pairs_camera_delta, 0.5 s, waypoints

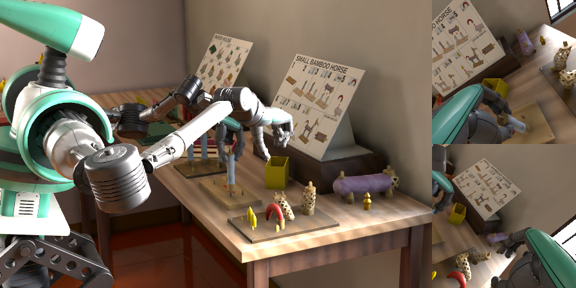R 132 10 1468, 24 82 51, 59 -55 59, 40, tips 15 19 124, 23 74 125, 6 75 125, -10 40 66, -21 39 59. L 38 34 1714, 5 96 26, -87 18 -46, 14, tips 15 -32 124, 24 -61 125, 6 -61 125, -10 -43 56, -22 -42 51. Base. Camera 635, -3 -96 -28

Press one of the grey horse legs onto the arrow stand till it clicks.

R: position x=+0 y=+0 z=+0 grip=+1 thumb thumb_x=+0 thumb_y=+0 thumb_z=+0 index index_x=+0 index_y=+0 index_z=+0 middle middle_x=+0 middle_y=+0 middle_z=+0 ring ring_x=-1 ring_y=+0 ring_z=-1 little little_x=-1 little_y=+0 little_z=+0 | L: position x=+0 y=+12 z=+3 grip=-14 thumb thumb_x=-1 thumb_y=-10 thumb_z=-3 index index_x=-1 index_y=+5 index_z=-1 middle middle_x=+0 middle_y=+6 middle_z=-2 ring ring_x=+0 ring_y=+0 ring_z=+0 little little_x=+0 little_y=+0 little_z=+0 | base forward=+0 left=+0 turn_left=+0.0
